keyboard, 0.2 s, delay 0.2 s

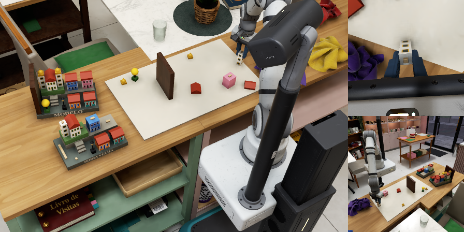R 359 1370 1521, 0 100 0, -84 0 55, 21. Base. Camera 1437, 4 76 64, 100 -5 0

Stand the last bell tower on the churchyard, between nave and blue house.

> a9 r35 s6 x21
